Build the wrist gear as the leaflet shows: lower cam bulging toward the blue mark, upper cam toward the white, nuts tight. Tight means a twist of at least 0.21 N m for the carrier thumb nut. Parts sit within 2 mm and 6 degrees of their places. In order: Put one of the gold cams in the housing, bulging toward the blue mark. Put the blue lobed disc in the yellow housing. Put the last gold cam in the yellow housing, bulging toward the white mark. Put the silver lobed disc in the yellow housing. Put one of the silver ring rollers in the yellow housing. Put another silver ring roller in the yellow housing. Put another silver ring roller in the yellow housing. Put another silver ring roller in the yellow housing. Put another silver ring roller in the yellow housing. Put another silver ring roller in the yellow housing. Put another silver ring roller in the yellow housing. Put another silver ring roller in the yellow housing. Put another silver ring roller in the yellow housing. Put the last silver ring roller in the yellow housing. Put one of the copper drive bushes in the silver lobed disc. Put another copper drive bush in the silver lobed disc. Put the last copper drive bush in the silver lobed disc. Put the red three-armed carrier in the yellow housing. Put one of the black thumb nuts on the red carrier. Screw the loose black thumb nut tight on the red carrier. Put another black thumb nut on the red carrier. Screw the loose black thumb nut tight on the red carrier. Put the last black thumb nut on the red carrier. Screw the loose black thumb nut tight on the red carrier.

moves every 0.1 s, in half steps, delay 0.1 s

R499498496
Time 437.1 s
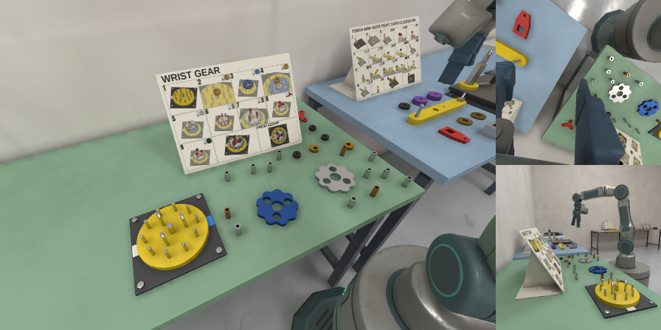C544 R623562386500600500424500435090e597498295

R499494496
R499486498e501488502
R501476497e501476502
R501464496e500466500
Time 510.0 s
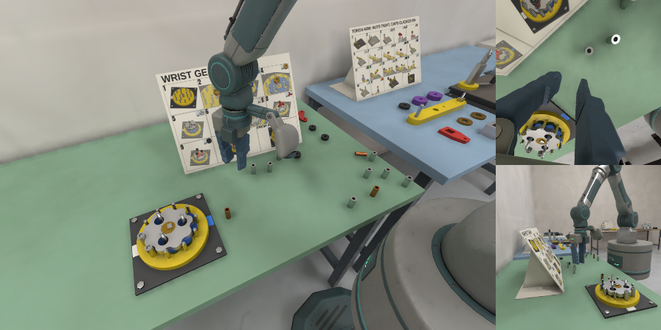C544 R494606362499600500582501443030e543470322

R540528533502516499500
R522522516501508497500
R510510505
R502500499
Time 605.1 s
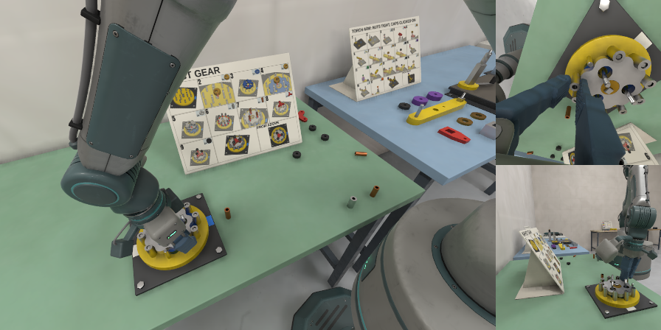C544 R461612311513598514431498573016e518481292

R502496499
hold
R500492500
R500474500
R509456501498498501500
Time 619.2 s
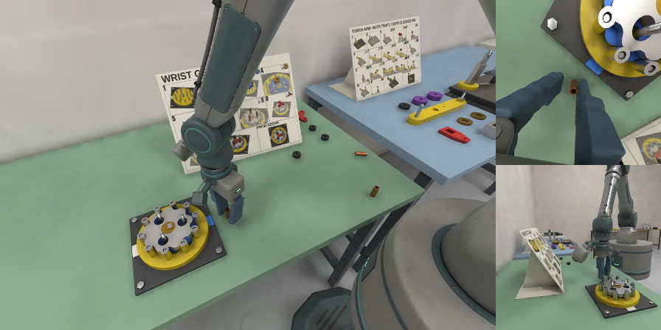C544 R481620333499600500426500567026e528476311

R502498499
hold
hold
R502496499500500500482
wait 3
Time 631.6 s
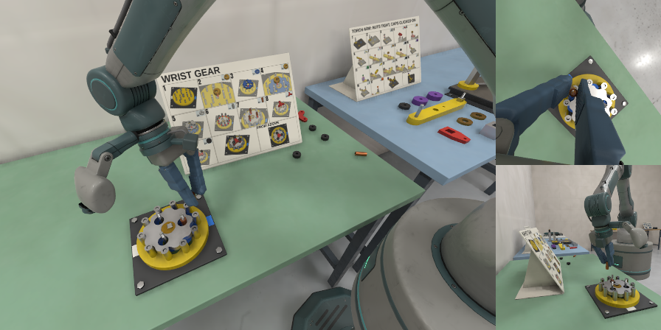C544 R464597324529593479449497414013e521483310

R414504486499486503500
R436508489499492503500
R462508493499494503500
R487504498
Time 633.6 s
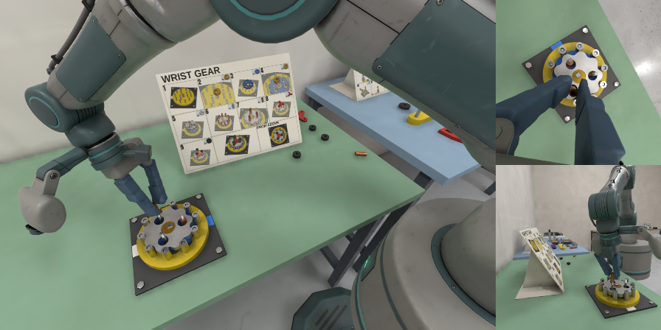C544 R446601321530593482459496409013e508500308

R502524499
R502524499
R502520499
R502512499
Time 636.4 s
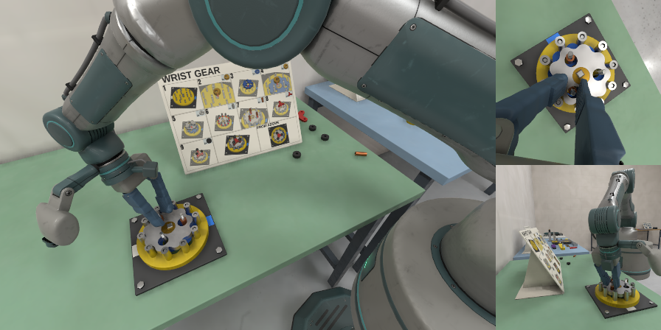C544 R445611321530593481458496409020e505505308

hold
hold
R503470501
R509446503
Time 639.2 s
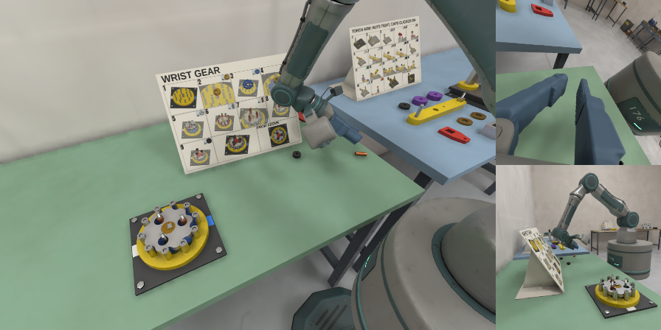C544 R582603383582550471479479404020e552490354

R553544523500496494500
R521546508
R504528501
hold
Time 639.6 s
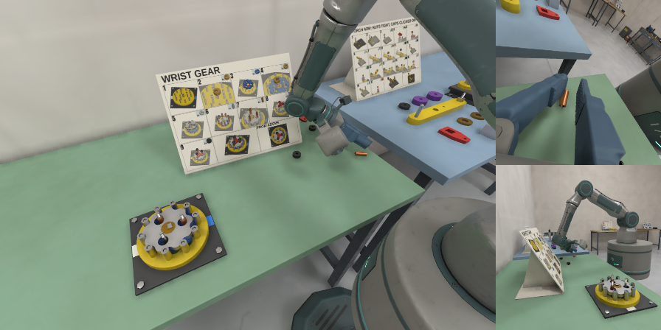C544 R591612387584547472480479404020e556499362

R499498498500498500500
hold
R499502498
R501512497500496500500
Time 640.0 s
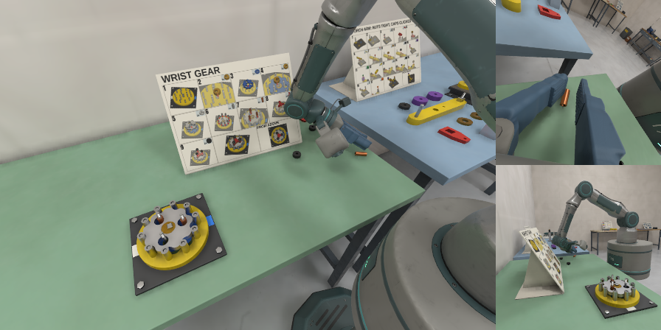C544 R591612387584546473481479404020e555500363

R503522497500494500500
R503528497
R501528497
R500522500
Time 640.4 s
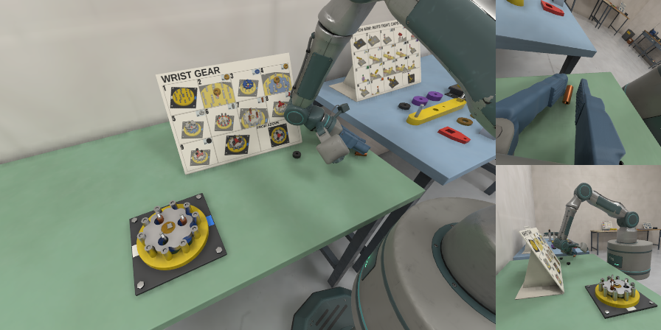C544 R592618387585546475483479404020e554503364

R500516500
R501508497
hold
hold
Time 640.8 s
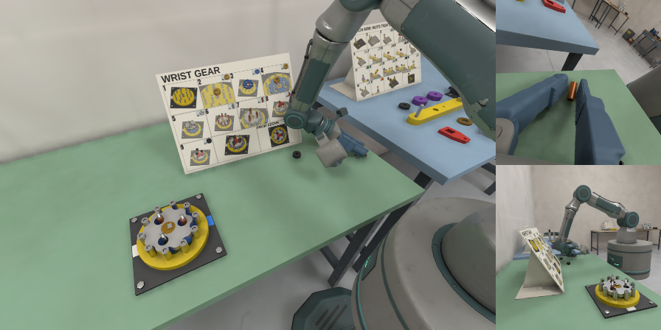C544 R592621387585546476483480403019e554506365

R501502496500500500490
hold
hold
hold
hold
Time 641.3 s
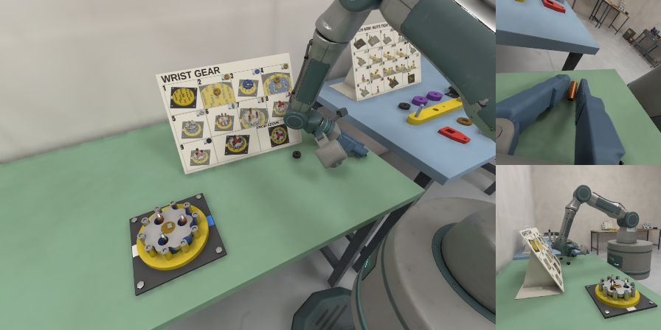C544 R592621387585546476483480403013e554506365

hold
R499498498500500500496
hold
hold
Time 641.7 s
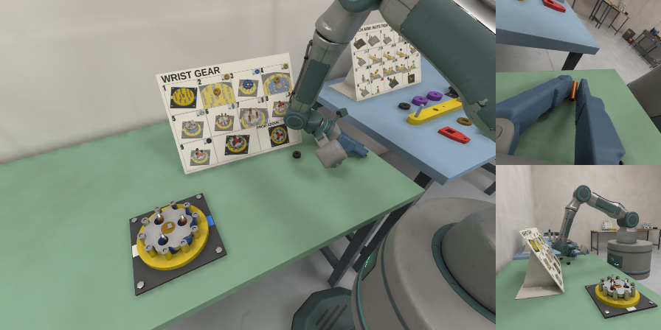C544 R592621387585546476483480404012e554506366

R499494498
R499486498
R501474496
R501470496
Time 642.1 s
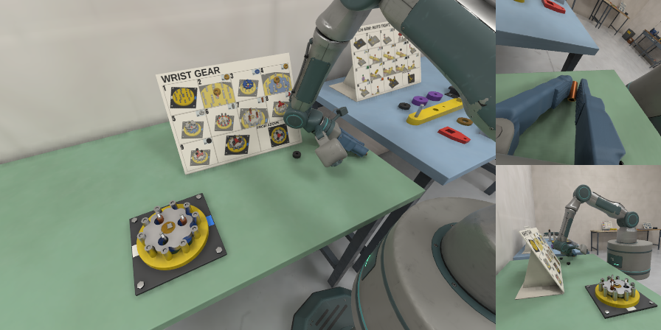C544 R592619387585546476483480403012e554505365

R501478497
R499490498500500500500
hold
R499498498
hold
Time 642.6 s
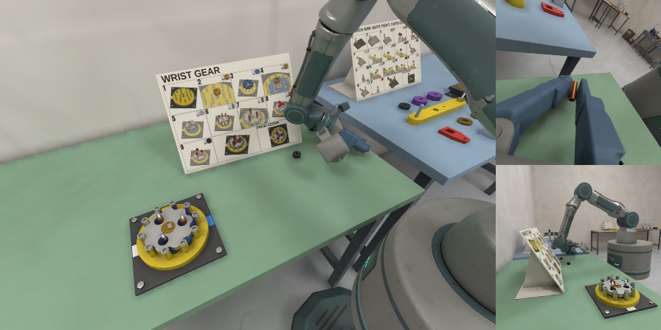C544 R592616387585546476483480403012e555502364

hold
R499498496
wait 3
R499472498
R497446497499500503500
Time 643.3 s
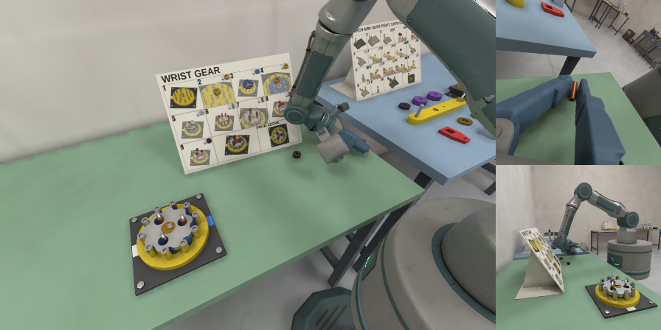C544 R592616387585546476483480403012e554502364

R481432485497496509500
R460430475492490520500
R431440461488482533500
R410458449484478543500
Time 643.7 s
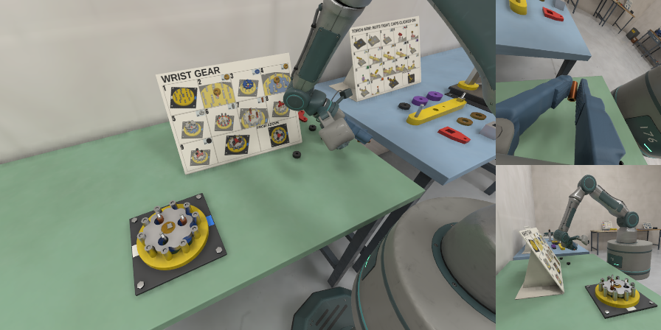C544 R587604385582552478490476404012e556489355

R398472444482474548500
R394480444479474553500
R394488444479474553500
R394494444479476553500
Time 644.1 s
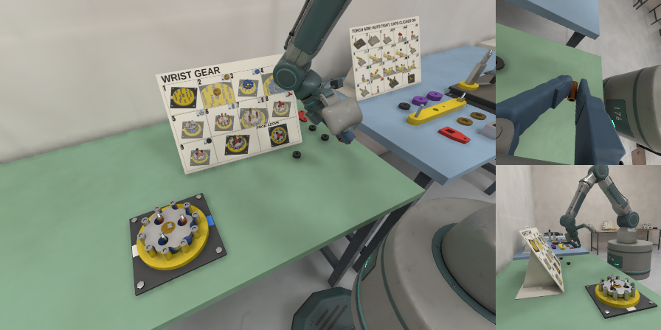C544 R566597374564576484519465408012e556472337

R391498442480476555500
R391500442480474555500
R391504442480474555500
R389510443480474555500
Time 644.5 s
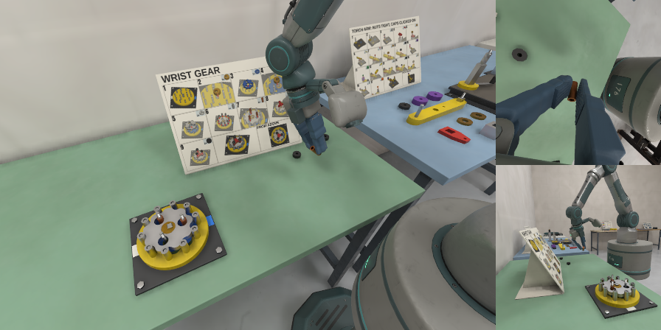C544 R543596362534592482550466421012e558464326

R389514443480474555500
R389518443479474553500
R390526445479474553500
R395536448479476553500
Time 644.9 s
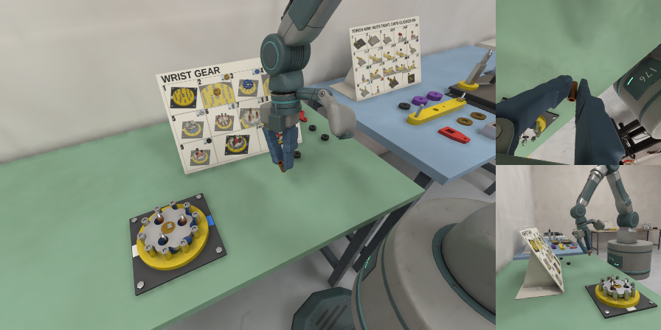C544 R519599350502596473576481438012e556463323

R415552458484482543500
R440564471489488531500
R469566483493494517500
R492556494
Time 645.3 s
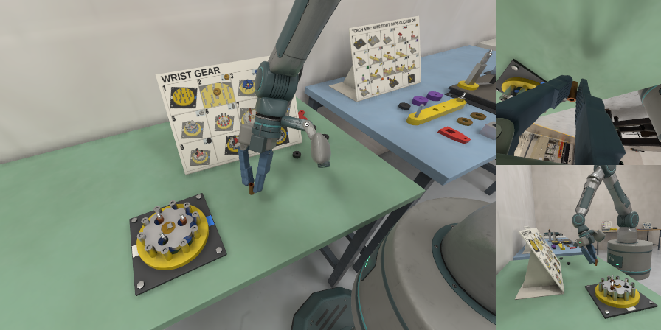C544 R500610341479589460588499452012e547472330

R502532499
R504510499
hold
hold
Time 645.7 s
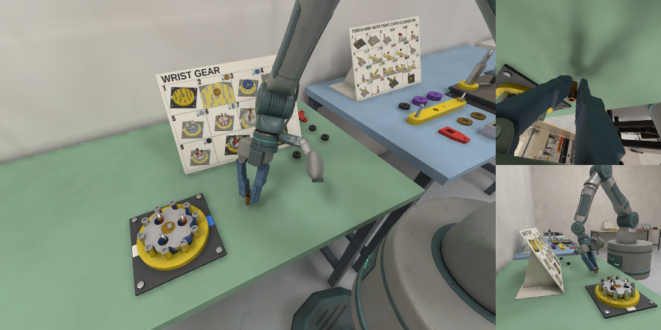C544 R498618340477588459588501452012e543477334

R500510500500498500500
R501518502
R501516502
R502510499
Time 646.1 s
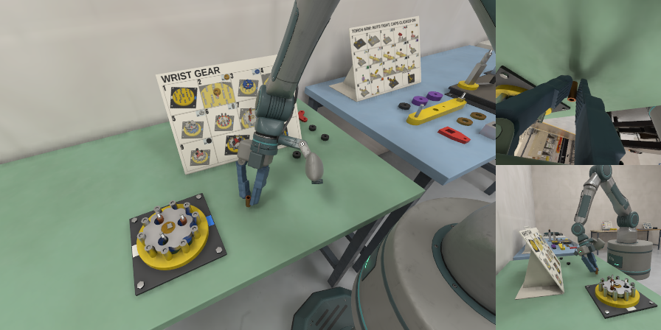C544 R498620340477588459588501453012e542479336

R501506497
hold
R502500499
hold
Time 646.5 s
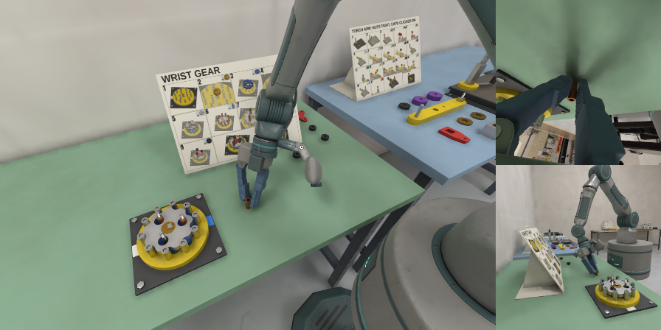C544 R498622340477588459588501453012e541480336

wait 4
R502500499
hold
hold
R502500499500500500518
hold
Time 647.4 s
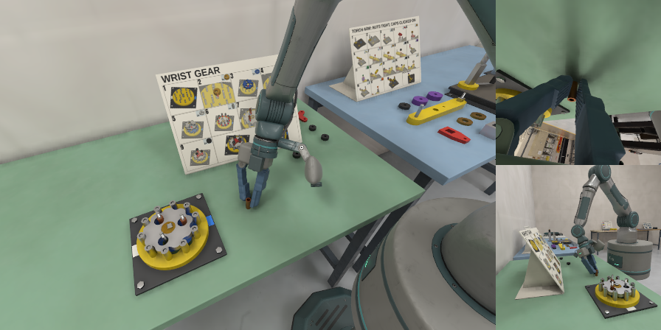C544 R498622340477588459588501453012e541480337

hold
R502498499
R504494499
R505492496
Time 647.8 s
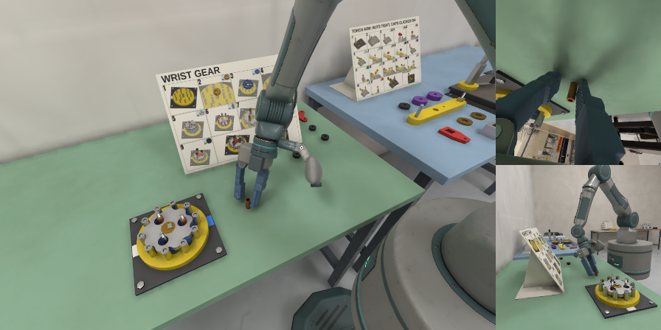C544 R498623341477588459588501453030e541481337

R507486496
R505476496
R502464499
R502454499
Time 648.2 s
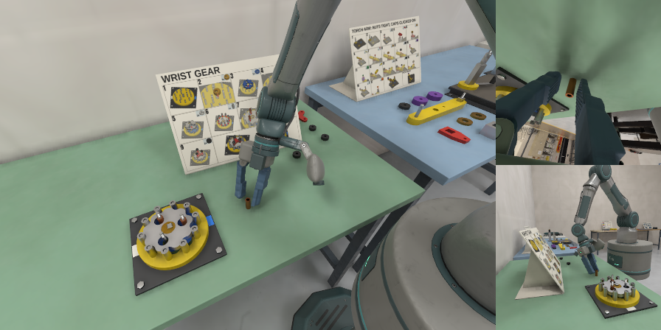C544 R499620340477588459588501453030e543478335

R501458497510484497500
R500474500527456491500
R496486501538438488500
R497492503543432490500
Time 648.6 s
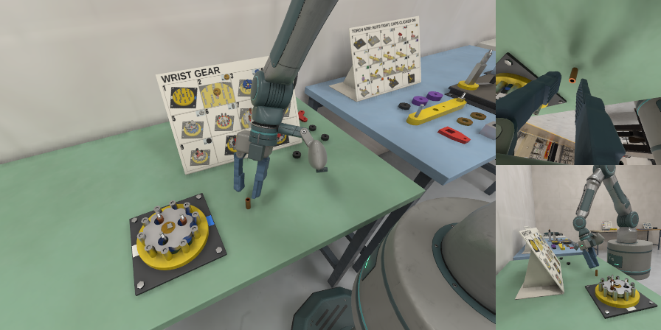C544 R499612340485592464594502467030e545472328

R499496504543430497500
R499502504545430502500
R499504503535446505500
R498500501516474503500
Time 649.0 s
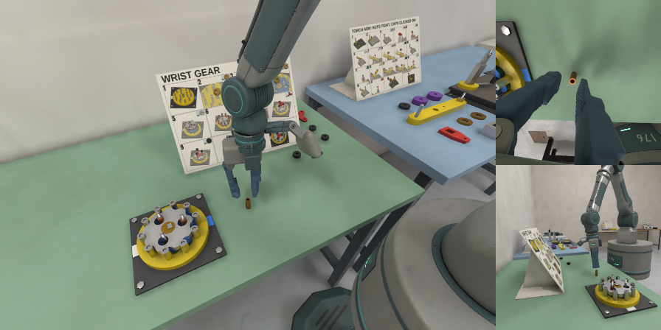C544 R499612341500600493598501519030e541468317

R503498501504494501500
hold
hold
R504520499500500500496
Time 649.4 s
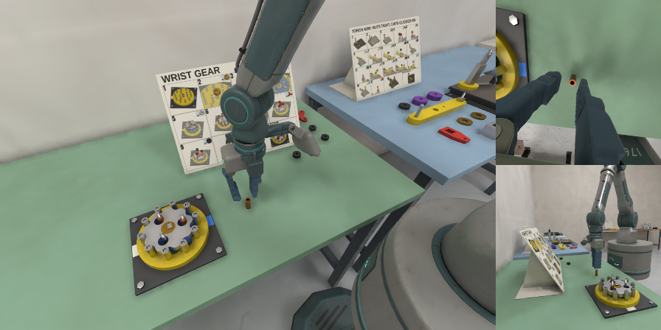C544 R498612341499600500595501530030e541467314

R502542499
R497540499
R497522497
R499508498
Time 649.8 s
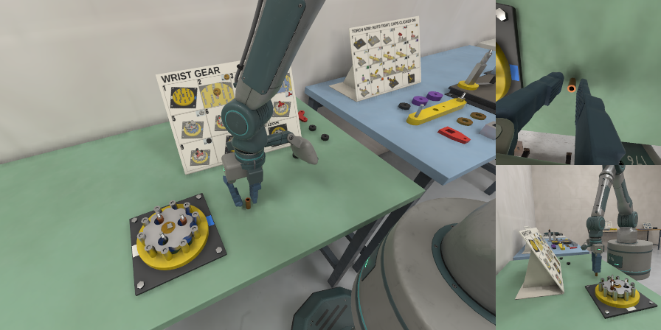C544 R498619341500600500595500530026e537472317

hold
hold
hold
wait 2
R502498499500500500482
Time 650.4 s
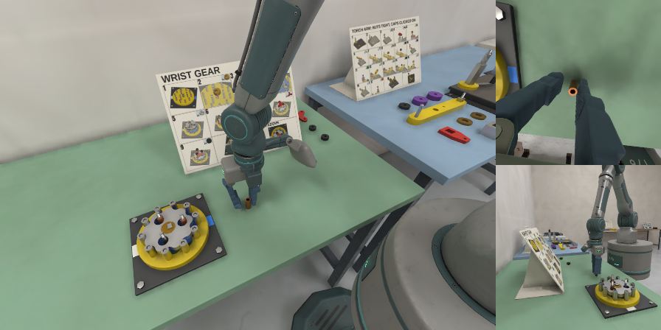C544 R497620341499600500595501530026e536472317

hold
hold
hold
hold
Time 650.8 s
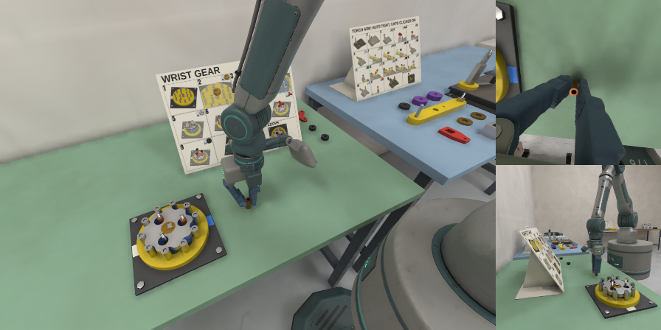C544 R497620341500600500595500530012e536473317

R502496499500500500495
R499486496500502500500
R494466494500504500500
R478448484500510500500
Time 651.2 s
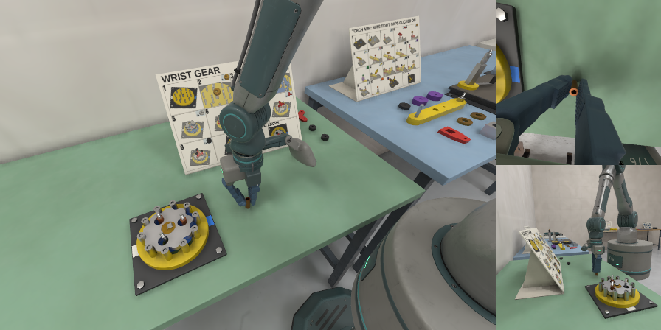C544 R497619341500600500596500529012e536472317

R454440467500518500500
R429442449499526498500
R411448438499534498500
R401454435499538498500
